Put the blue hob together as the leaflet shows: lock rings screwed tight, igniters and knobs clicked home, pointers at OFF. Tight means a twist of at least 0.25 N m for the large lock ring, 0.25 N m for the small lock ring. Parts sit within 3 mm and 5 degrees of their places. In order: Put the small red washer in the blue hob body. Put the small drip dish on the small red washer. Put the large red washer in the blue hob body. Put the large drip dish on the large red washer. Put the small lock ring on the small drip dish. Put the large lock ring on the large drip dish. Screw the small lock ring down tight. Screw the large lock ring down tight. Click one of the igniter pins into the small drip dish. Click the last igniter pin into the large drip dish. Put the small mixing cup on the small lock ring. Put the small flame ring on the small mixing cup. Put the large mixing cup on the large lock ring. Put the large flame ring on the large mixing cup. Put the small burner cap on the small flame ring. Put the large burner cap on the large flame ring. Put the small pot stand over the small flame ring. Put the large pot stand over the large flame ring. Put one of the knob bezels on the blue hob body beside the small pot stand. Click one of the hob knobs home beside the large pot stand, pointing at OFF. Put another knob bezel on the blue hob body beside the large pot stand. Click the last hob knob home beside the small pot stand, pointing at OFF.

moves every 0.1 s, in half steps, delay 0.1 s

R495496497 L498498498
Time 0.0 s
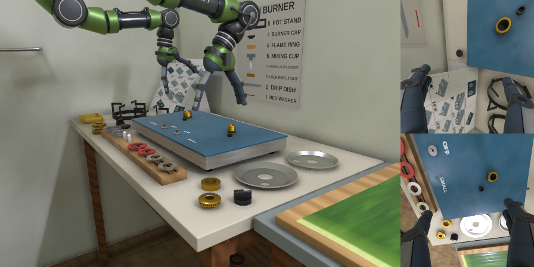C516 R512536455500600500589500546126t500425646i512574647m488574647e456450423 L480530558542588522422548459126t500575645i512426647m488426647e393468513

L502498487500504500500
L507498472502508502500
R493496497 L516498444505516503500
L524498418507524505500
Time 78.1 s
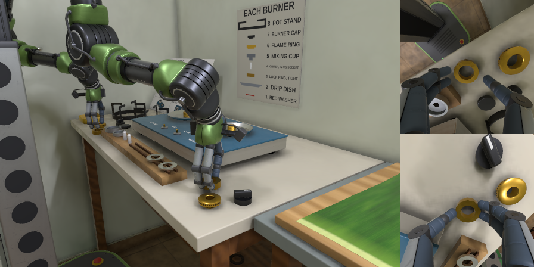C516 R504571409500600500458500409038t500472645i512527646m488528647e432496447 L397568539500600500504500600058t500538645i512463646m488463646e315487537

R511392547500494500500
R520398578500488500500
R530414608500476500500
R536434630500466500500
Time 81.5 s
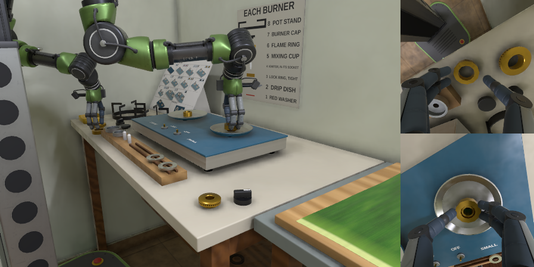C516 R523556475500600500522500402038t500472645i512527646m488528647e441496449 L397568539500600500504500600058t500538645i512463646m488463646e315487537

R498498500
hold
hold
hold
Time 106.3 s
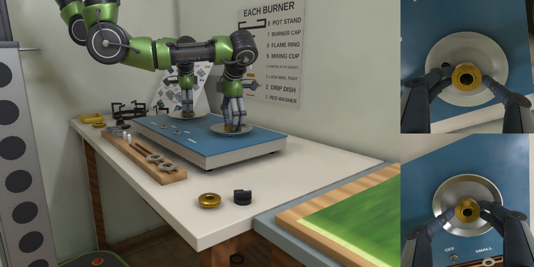C516 R523557475501600500539500408043t500469645i512529647m488530647e443495450 L487557532500600500487500599052t500535645i512466647m488466647e405482523

R496496499500498500500t500502500i500498499m500498500 L496496501500498500500t500500501i500501500m500501500
R496498499500540500500t500507498i500494498m500495498 L498498500498540500500t500496499i500504499m500504499
R498498500500588500500t500512497i500491497m500491498 L498498500498586500500t500491498i500508498m500508498
R498498500500624500500t500513496i500490497m500490497 L498500500500624500500t500486497i500511498m500511498
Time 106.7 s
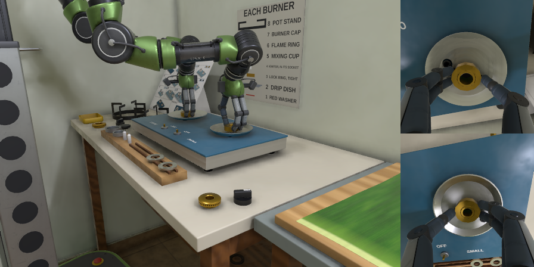C516 R523557475500600500545500411040t500470645i512527647m488528647e445495450 L486557532500600501480499598049t500533646i512467647m488467647e406481523

R498498500500644500500t500513497i500490498 L498498500500644500500i500511498
R498498500500652500500 L496498501502652498500t500487497i500511498m500511498
R498498500500654498500 L496498501502654498500
R498498500502650498500i500489497 L496498501502650498500
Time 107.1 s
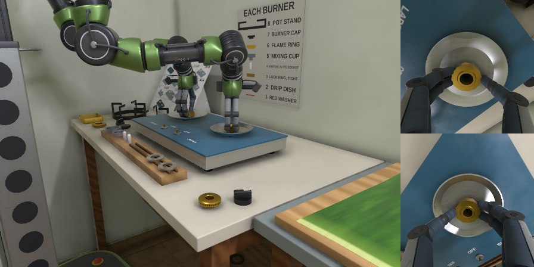C516 R523557474499600499478499403038t500472645i512526647m488527646e433496449 L487557532499600500547501588047t500532645i512469647m488468646e394488525

R498496500501642496500 L496498501501642496500
R498496500501612496500 L498498500501612496500
R500496502501572496500 L498496500499572496500
hold
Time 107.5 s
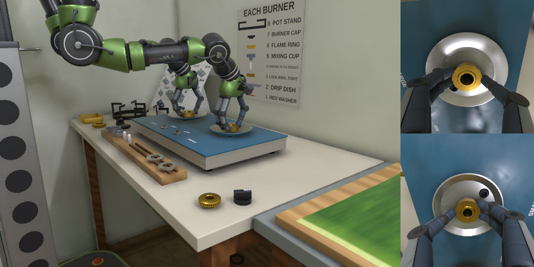C516 R523557474499600500417499445038t500472645i512526646m488527646e424496447 L487557531499600501595500532047t500533645i512469647m488469646e384492528

hold
hold
hold
hold
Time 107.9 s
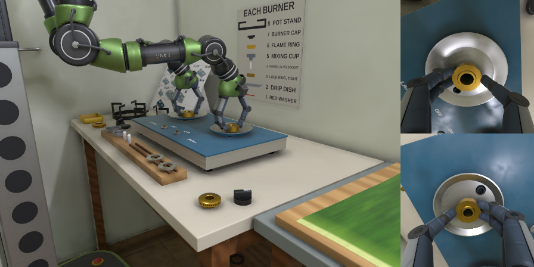C516 R523557474500600501409500458038t500472645i512527647m488528646e423496446 L487557531500600500599500517047t500533645i512469647m488468646e383492529

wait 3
L496496501
hold
hold
R498496500500498498500t500508498i500492498m500492498 L496496501500498500500t500490498i500507499m500507499
R498496500500488498500t500502500i500497500m500498500 L496496501500490500500t500497500i500502500m500502500
R496496501500456500500t500499500i500501500m500501500 L494496501500456500500t500501500i500499500m500499500
R496498501498418500500t500498500i500502500m500502500 L496496501500418500500t500502500i500498500m500498500
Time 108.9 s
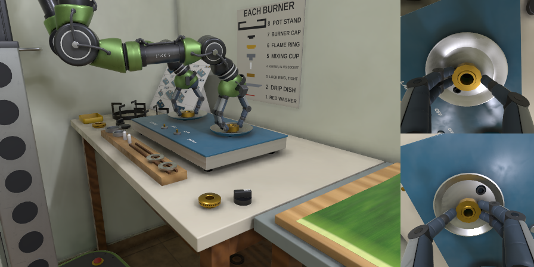C516 R523557474500600500410501457039t500472645i512528647m488529646e423496446 L487557531500600500598500518048t500533645i512469647m488468647e383492529

R496498501500384500500t500497500i500503500m500503500 L496498501500384500500t500503500i500496500m500497500
R498498502502362500500t500498500i500503500m500503500 L498498500502364500500t500503500i500496500m500496500
R498498502502352500500t500499500m500502500 L500498502502352498500m500497500
R500496502504346499500 L502496502504346497500
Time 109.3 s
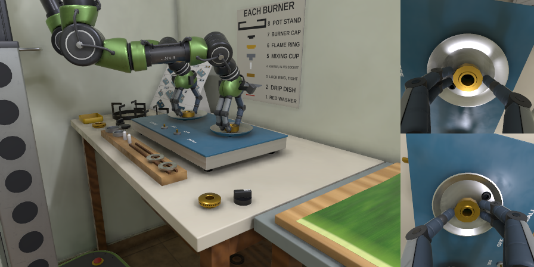C516 R523557474499600499450499414046t500468645i512531647m488532646e430496448 L486557532499600499571501571056t500537646i512465647m488464647e390490526

R498496502504344499500 L500496502504344497500i500498500
R498496502504346499500t500501500i500498500m500499500 L500494502504346499500t500498500i500502500m500502500
R498494502504378499500t500504500i500495500m500495500 L498494502504378501500t500495500i500505500m500505500
R496494501502424502500i500495500 L496494503502424502500
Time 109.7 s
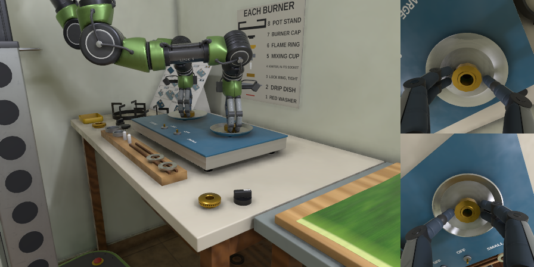C516 R523557474500600499519499402047t500468645i512531647m488532646e440496449 L486557532500600499506501600056t500538646i512464647m488464647e400485524

R496496501500466502500t500504500i500495500m500495500 Lt500495500i500506500m500505500
R496496499500492502500t500500501i500499500m500499500 L494496501500492500500t500495500i500501500m500501500
R496498501500532500500t500505499i500496499m500497499 L496498501500532500500t500499500
R498498500500578500500t500511497i500492498m500493498 L498500500500580500500t500495499i500506499m500506499
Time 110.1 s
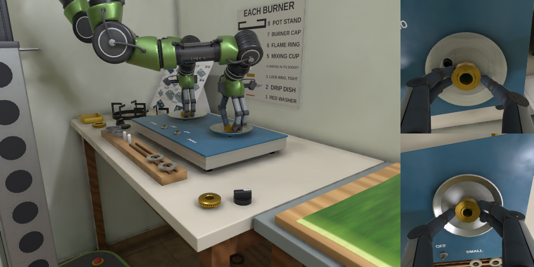C516 R523557475500600500549500413041t500470646i512528647m488529647e445495450 L486557532500600501474499597049t500533646i512467647m488466647e407481523

R498498500498618500500t500513496i500490497m500491498 L498500500500620500500t500490497i500511497m500510498
R498498500500642500500 L498498500500642500500t500487496i500512497m500512497
R498498500500652498500t500510498i500492498m500493499 L498498500500650498500t500487497m500511498
R498498500502654498500t500511497i500491498m500492498 L498498500502654498500i500511498
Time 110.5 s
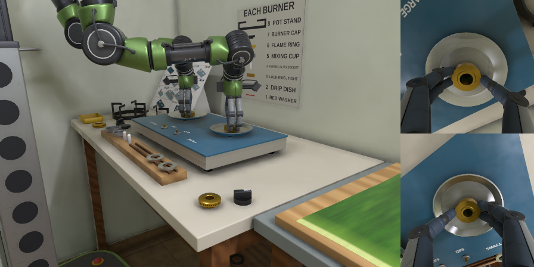C516 R523557475499600499502499400038t500472645i512527647m488528646e437496449 L486557532499600500524500597047t500532645i512469647m488468646e398486524

R498498498502650498500t500512497i500490498m500491498 L496496501501650496500
R498498498501644496500 L496496499501646496500
R498496500501620496500t500507499i500494499m500495499 L498496500501620496500t500492499i500505499m500505499
R498496500501578496500t500501500i500499500m500499500 L498496500499578496500t500499500i500499500m500499500
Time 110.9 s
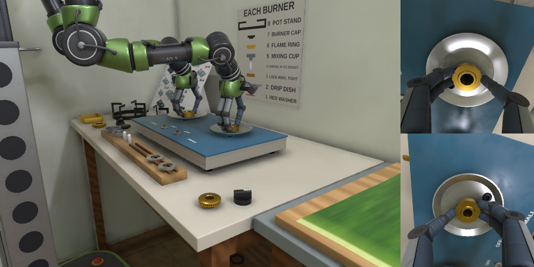C516 R523557474498600500429498429038t500472645i512526647m488527646e426496448 L486557532499600500587501550046t500533645i512470647m488469646e386491527

R498496502501520496500t500499500i500502500m500502500 L498496500499520496500t500501500i500498500m500498500
R498498502500458498500t500498500i500503500m500503500 L498498500500458498500t500502500i500497500m500497500
R498498500500410498500t500497500i500504500m500504500 L496500501498410500500t500503500i500496500m500496500
R498498500500376500500 L498500500500376500500
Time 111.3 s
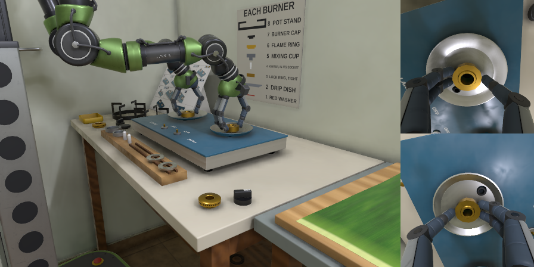C516 R523557474500600500414500449042t500470645i512529647m488529646e423496447 L486557532500600501596499528051t500535645i512468647m488467646e383492528

R500498502502358500500t500498500 L500498500500358500500
R498496502502350500500 L500496500502350498500t500500499
R500496502504346497500i500501500 L500496502504346497500i500498500
R498496502504344499500 L500496502504344499500
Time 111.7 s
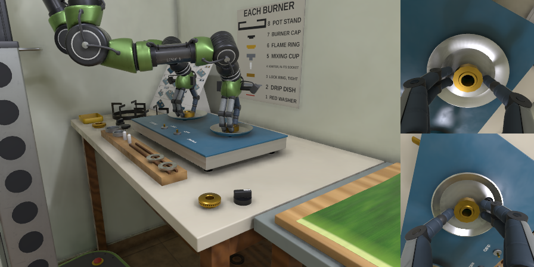C516 R523557474499600499466498406048t500467645i512531647m488532646e431496448 L486557531499600499557501582056t500537645i512465647m488464646e391489526

R498496502504356499500t500505500i500494500m500495500 L498496502504354499500t500495501i500505500m500505500
R498494502502396502500i500494500 L498494502504396501500i500505500
R496496501502442502500t500505500i500494500m500495500 Li500505500m500505500
R496496501t500499500i500499500m500495500 Lt500501500i500505500m500505500
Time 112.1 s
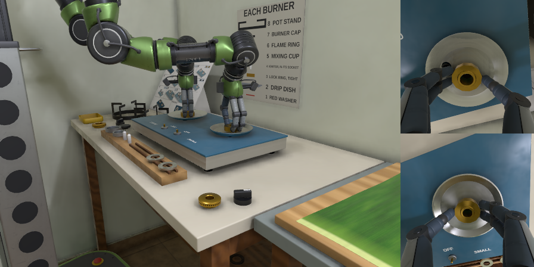C516 R523557475501600500541500409042t500469645i512528647m488529646e444495450 L486557532500600500484500599051t500534646i512467647m488467647e405482523

R496496501500506500500t500504499i500497499m500497499 L496496501500504500500t500496499i500503499m500503499
R496498501500550500500t500509498i500493498m500494499 L496498501500550498500t500491498i500507499m500507499
R498498500500596500500t500514496i500489497m500491498 L498498502498596498500t500486497i500510498m500511498
R498498500500630500500 L498498500500632500500i500510498
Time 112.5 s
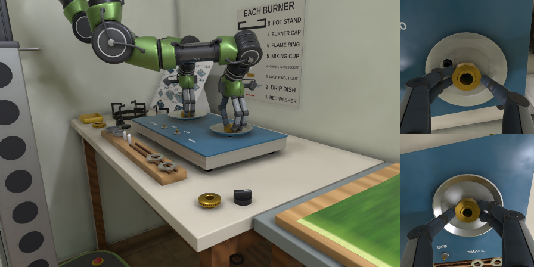C516 R523557475500600500544500410040t500471645i512527647m488528647e444495450 L486557532499600501480499598048t500533645i512468647m488467647e406481523

R498498500500646500500t500513496i500489497m500490497 L498498500500648500500t500487497i500511498m500512498
R498498500500652500500t500513497 L498498500502654498500
R498496500502654498500 L496498501502654498500m500511498
R498496500501650496500 L496498501501648496500
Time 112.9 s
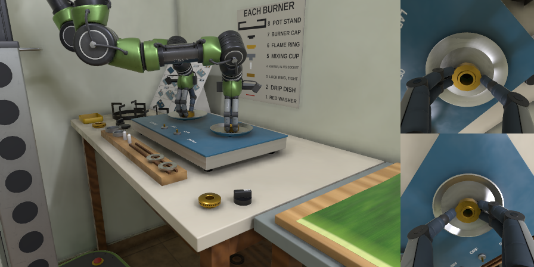C516 R523557475499600499474499403038t500472645i512527647m488527646e433496449 L486557532499600500550501586046t500532645i512469647m488468647e393488525

R498496500501640496500 L496498501501640496500
R498496500501606496500 L498496500501606496500
hold
hold
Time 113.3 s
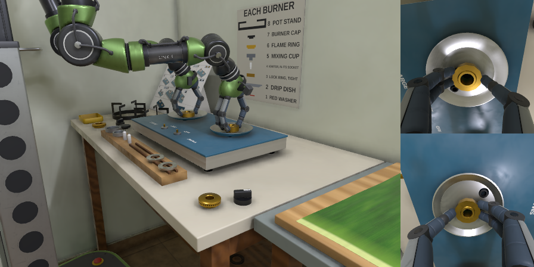C516 R523557474499600500413499451038t500472645i512526647m488527646e423496447 L487557532500600501597500525046t500533645i512470647m488469647e383492529

hold
R498496502500504498500 L498496500498504498500
hold
hold
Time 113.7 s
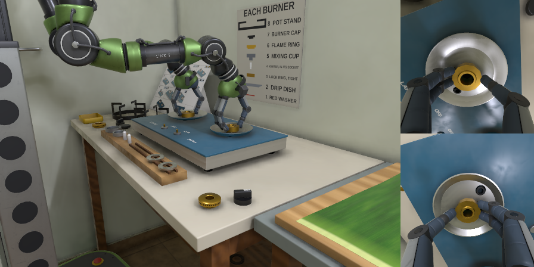C516 R523557474500600500409500458038t500472645i512527647m488528646e423496446 L487557532501600501599499517046t500533645i512470647m488469647e383492529

R498496500
Rt500510498i500490498m500491498 Lt500488497i500508498m500508498
R498496500500498500500t500504499i500496499m500496499 L496498501500498500500t500495499i500503499m500504499
R498496500500494500500t500499500i500501500m500501500 L496498501500494500500t500501500i500499500m500499500
R498496500500464500500t500498500i500502500m500502500 L494498501500464500500t500502500i500498500m500498500
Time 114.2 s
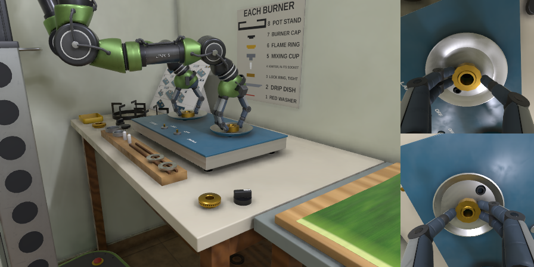C516 R523557474500600500409500458039t500472645i512527647m488528646e423496446 L487557532501600500599499517047t500533645i512469647m488468647e383492529

R496498501500426500500t500497500i500503500m500503500 L496498501500426500500t500503500i500497500m500497500
R496498501500390500500t500497500i500503500m500503500 L496498501500390500500t500504500i500496500m500496500
R498498500500366500500m500502500 L498498500500366500500m500497500
R498498502502354500500t500499500 L500498500502352500500
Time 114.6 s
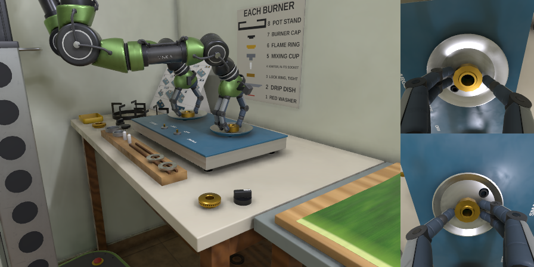C516 R523557474499600499425499434046t500468645i512531647m488531646e425496447 L486557532500600500589500545054t500537645i512466647m488465647e384492528

R500496502504348499500 L502496500502346500500t500499500i500498500
R500496502504344499500 L502496502504344499500t500499500
R498496502504344499500i500501500 L500496502504342499500
R498496502504370499500t500505500i500495500m500495500 L498496502504368499500t500495500i500505500m500505500
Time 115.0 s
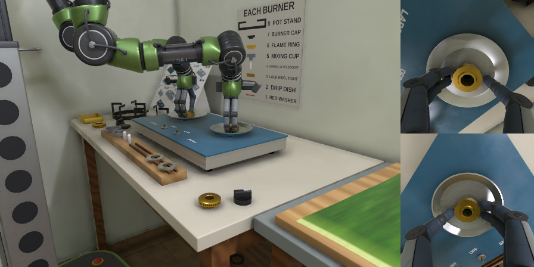C516 R523557474500600499494499400047t500467645i512532647m488532646e436496449 L486557531499600499530501595057t500538645i512464647m488464647e396487524

R496496503502416502500 L496494503504414499500
R496496501i500495500m500495500 Lt500495500i500505500m500505500
Rt500499500i500495500m500501500 L496496501500486500500t500495500i500501500m500501500
R496496499500522500500t500502499i500498499m500498499 L496498501500522500500t500500501
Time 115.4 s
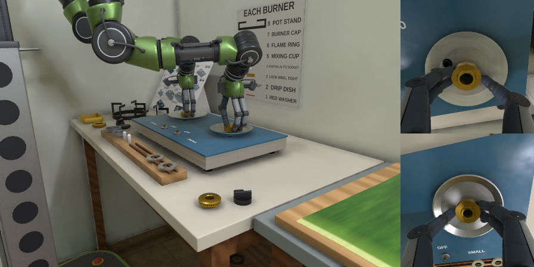C516 R523557475500600500548500412041t500470645i512528647m488529647e445495450 L486557532500600501475499597050t500533645i512467647m488466647e407481523

R498498500500570500500t500508498i500495498m500494499 L498498500500570500500t500496499i500505499m500506499
R498498500500612500500t500513497i500491497m500490498 L498498500500612500500t500491498i500509498m500510498
R498498500500638500500t500513497i500490498m500490498 L496498501500640500500t500487497i500511498m500511498
R498498500500650498500t500513497 L496498501500652500500t500487497
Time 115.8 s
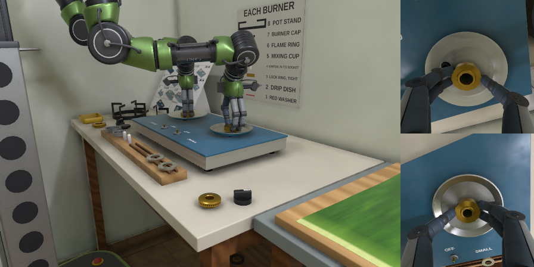C516 R523557475500600500524500403039t500471645i512527646m488528646e441496449 L486557532500600500500500600048t500532645i512468646m488467647e402484524

R498498500500654498500 L496498501502656498500t500486497i500511498m500511498
R498498500502652498500 L496498501502652498500i500510498m500510498
R498498500501646496500 L496498501501646496500
R498496500501628496500t500508498i500494498m500494498 L496498501501628496500t500491498i500506499m500506499
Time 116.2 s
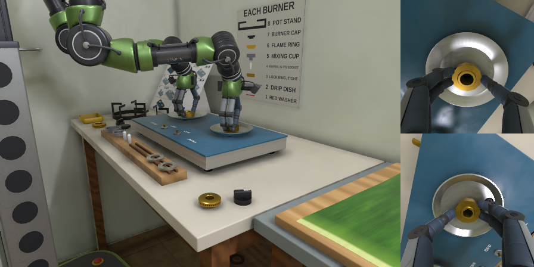C516 R523557474498600499447498415038t500472645i512526647m488528646e429496448 L487557532499600500572501569047t500532645i512469646m488468647e389490526

R498496500501586496500t500502500i500499500m500499500 L496496501501588496500t500498500i500501500m500501500
R498496500501532496500t500499500i500501500m500501500 L496496501499534496500t500501500i500499500m500499500
R498498502500468498500t500498500i500502500m500502500 L496498501500470498500t500502500i500497500m500497500
R496498501500418498500t500497500i500503500m500503500 L498498500498418500500t500502500i500496500m500496500
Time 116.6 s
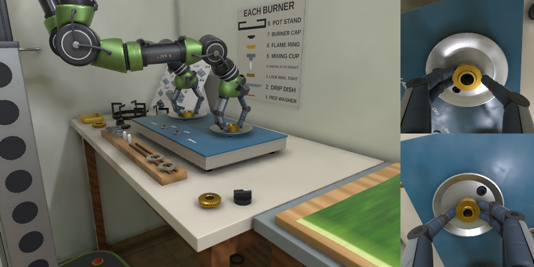C516 R523557474500600500411500454041t500471645i512528647m488529646e423496447 L486557532500600501598499522049t500534646i512469647m488468647e383492529

R498498502500382500500t500497500i500503500m500503500 L498500500500380500500t500502500i500496500m500496500
R498498502502362500500 L500498500502360500500t500502500
R500498502502350500500 L500498502502350498500
R500496502504346497500i500502500 L502496502504346497500
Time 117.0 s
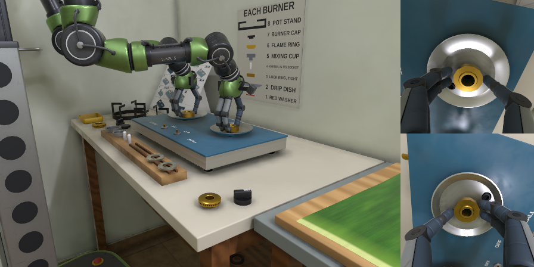C516 R522557474499600499445498417047t500467645i512531647m488532646e428496448 L486558532499600500574501567056t500538646i512465647m488464647e388490526

R500496502504344499500 L504496499503344495500i500499500
R498496502504350499500t500503500i500496500m500497500 L500496502504348499500t500497500i500503500m500503500
R498494502504388501500t500504500i500495500m500495500 L498496502504386501500t500495500i500505500m500505500
R496494501502434502500t500504500i500495500 L496494503502432502500t500495500i500505500m500505500
